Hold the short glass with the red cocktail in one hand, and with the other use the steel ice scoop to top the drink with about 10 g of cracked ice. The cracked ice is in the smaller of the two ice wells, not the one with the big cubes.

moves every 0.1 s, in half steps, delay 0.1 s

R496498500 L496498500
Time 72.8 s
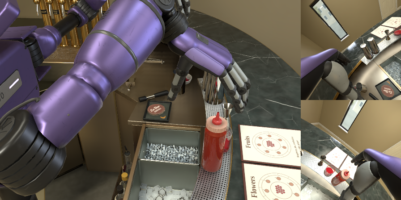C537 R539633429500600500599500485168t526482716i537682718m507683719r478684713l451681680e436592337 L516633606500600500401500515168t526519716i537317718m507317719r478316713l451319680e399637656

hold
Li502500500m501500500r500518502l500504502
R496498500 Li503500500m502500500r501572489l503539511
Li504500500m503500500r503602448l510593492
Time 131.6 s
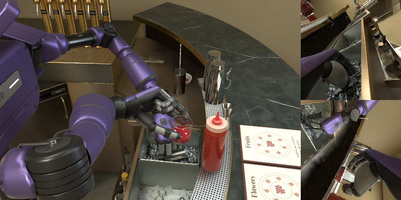C537 R524691463586536464538500592074t527529718i542629720m511629719r482575598l461573589e446615347 L509796521503599487470513595010t526438718i542404720m511402719r483430609l463430599e427666639

Lr500499495l501499496
Lr499499495l500499496
Lr499499495l500499496
hold
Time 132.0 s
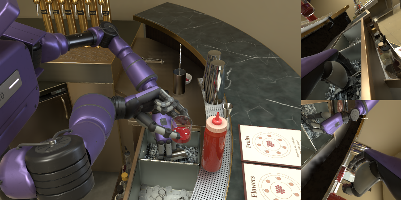C537 R524691463586536464538500592074t527529718i542629720m511629719r482575598l461573589e446615347 L509796521503599487470513595010t526438718i542404720m510402719r483429603l462429593e427666639

Lr500499496l500499496
hold
Lr500498498l500499498
Lr499497499l500499499
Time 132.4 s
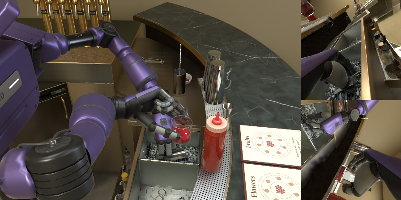C537 R524691463586536464538500592074t527529718i542629720m511629719r482575598l461573589e446615347 L509796521503599487470513595010t526438718i542404720m510402719r483428599l462428590e427666639

hold
hold
hold
hold
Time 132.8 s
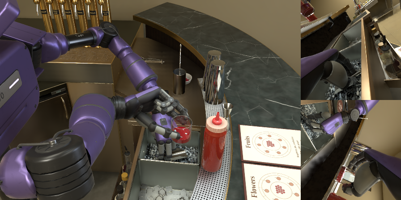C537 R524691463586536464538500592074t527529718i542629720m511629719r482575598l461573589e446615347 L509796521503599487471513595010t526438718i542404720m510402719r482425599l461427589e427666639

hold
hold
hold
hold
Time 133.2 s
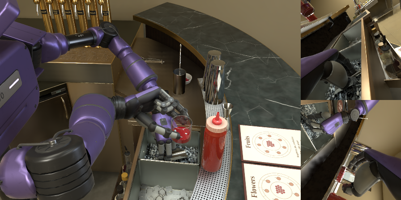C537 R524691463586536464538500592074t527529718i542629720m511629719r482575598l461573589e446615347 L509796521503599487471513595010t526438718i542404720m510402719r482425599l461427589e427666639

hold
hold
hold
hold
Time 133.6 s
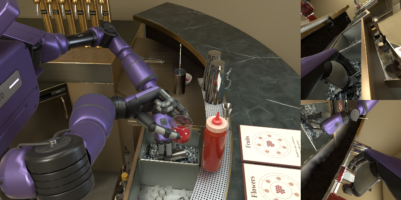C537 R524691463586536464538500592074t527529718i542629720m511629719r482575598l461573589e446615347 L509796521503599487471513595010t526438718i542404720m510402719r482425599l461427589e427666639

hold
hold
hold
hold
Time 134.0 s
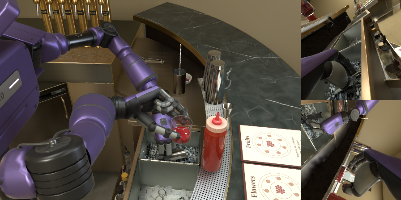C537 R524691463586536464538500592074t527529718i542629720m511629719r482575598l461573589e446615347 L509796521503599487471513595010t526438718i542404720m510402719r482425599l461427589e427666639

Rt500531495
hold
hold
hold
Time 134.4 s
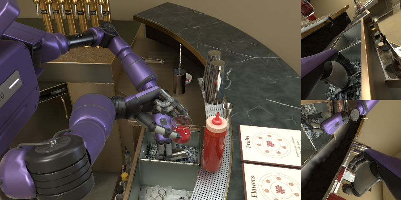C537 R524691463586536464538500592074t526529718i542629719m511629719r482575598l461573589e446615347 L509796521503599487471513595010t526438718i542404720m510402719r482425599l461427589e427666639

hold
hold
hold
hold
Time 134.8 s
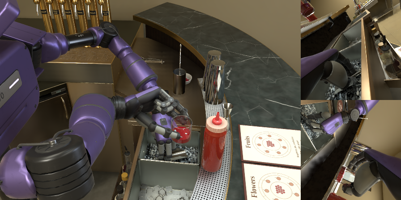C537 R524691463586536464538500592074t526529718i542629719m511629719r482575598l461573589e446615347 L509796521503599487471513595010t526438718i542404720m510402719r482425599l461427589e427666639

hold
hold
L496494500
L496486498
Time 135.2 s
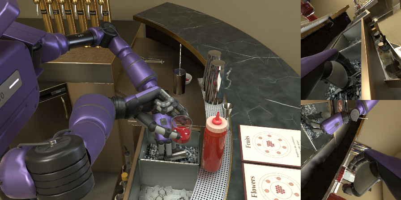C537 R524692463586536464538500592074t526529718i542629719m511629719r482575598l461573589e446615347 L509796521503599487471513595010t526438718i542404720m510402719r482425599l461427589e427666639

L495474497
L495464497502502501500
L491458496501504503500
L492456494499506506500
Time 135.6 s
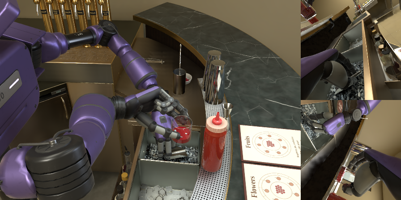C537 R524691463586536464538500592074t526529718i542629719m511629719r482575598l461573589e446615347 L508791520503599488471513595010t526438718i542404720m510402719r482425599l461427589e427664640

L489462495495512511500e526508479
L487466494493518514500e531518473
L486472491491522518500e540530462
L483474490491524523500e552530452
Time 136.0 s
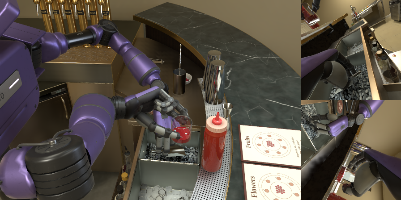C537 R524691463586536464538500592074t526529718i542629719m511629719r482575598l461573589e446615347 L505783519494599484480514597010t526438718i542404720m510402719r482425599l461427589e427663640

L483476490491524524500
L485476489491524524500
L483480490491524523500
L484480488494524522500
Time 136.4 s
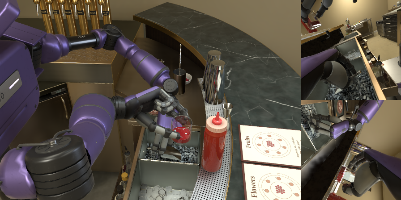C537 R524691463586536464538500592074t526529718i542629719m511629719r482575598l461573589e446615347 L501778517475595479496521598009t526438718i542404720m510402719r482425599l461427589e433668633

L485480489495522520500
L487482490496518518500
L488490492498512513500
L491494496499508506500
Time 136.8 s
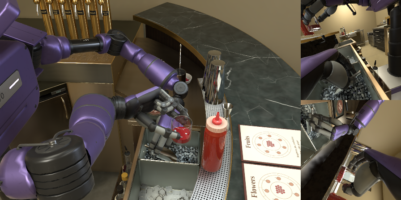C537 R524692463586536464538500592074t526529718i542629719m511629719r482575598l461573589e446615347 L497774515460589479507526596009t526438718i542404720m510402719r482425599l461427589e441672625

hold
hold
L498498499502500501500
hold
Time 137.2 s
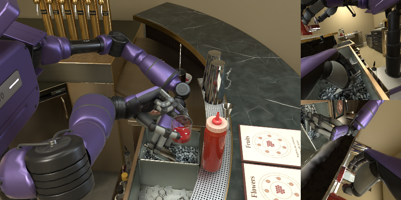C537 R524691463586536464538500592074t526529718i542629719m511629719r482575598l461573589e446615347 L497773514458588479509527596009t526438718i542404720m510402719r482425599l461427589e443673622

hold
L497504501
L497512501498498499500
L499520502496496500500e515524474
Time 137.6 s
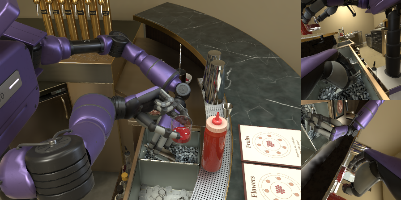C537 R524691463586536464538500592074t526529718i542629719m511629719r482575598l461573589e446615347 L497775514458588479508527596009t526438718i542404720m510402719r482425599l461427589e443674622

L504524502e517524468
Rt502531494 L509520500498496499500e521524466
L509516495
L512512497
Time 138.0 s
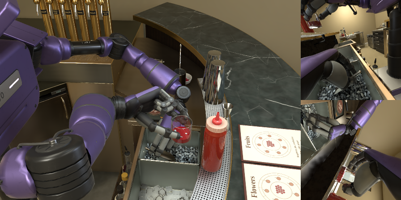C537 R524692463586536464538500592074t526529718i542629719m511629719r482575598l461573589e446615347 L499780514458587476506529596009t526438718i542404720m510402719r482425599l461427589e444677620

L515508496499500497500e523530460
L517508497500500496500e521534461
L513508495e518532462
L513506495500500496500
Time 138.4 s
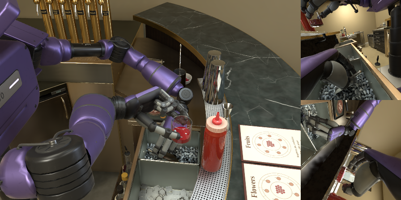C537 R524691463586536464538500592074t526529718i542629719m511629719r482575598l461573589e446615347 L503782513459588476506529595009t526438718i542404720m510402719r482425599l461427589e445681617

L512506497501500494500
L512504497499500493500
L512504497499500493500
L512504497499500493500
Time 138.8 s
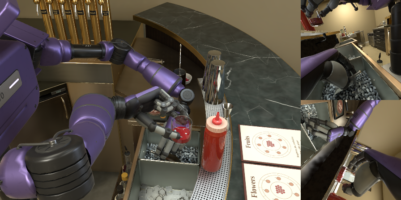C537 R524691463586536464538500592074t526529718i542629719m511629719r482575598l461573589e446615347 L506783512461589475508530595009t526438718i542404720m510402719r482425599l461427589e446682616

L509506495500500491500
L504506497497498488500
L497508501496498485500
L491508505495500482500
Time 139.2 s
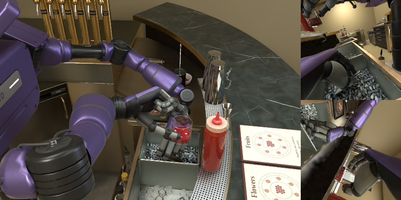C537 R524692463586536464538500592074t526529718i542629719m511629719r482575598l461573589e446615347 L508786512469592474510530595009t526438718i542404720m510402719r482425599l461427589e444683617

L488508503495500482500
L488508503495500482500
L485508504493500481500e490510506
L487506505492500479500
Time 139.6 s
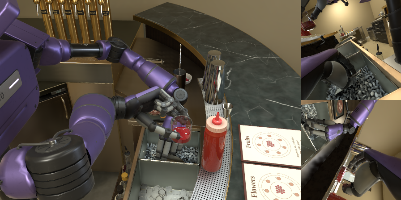C537 R524692463586536464538500592074t526529718i542629719m511629719r482575598l461573589e446615347 L507788512480594473514530594009t526438718i542404720m510402719r482425599l461427589e440683622

L487504505493500477500
L482498505493500477500
L481490507491500476500
L484472510491496476500
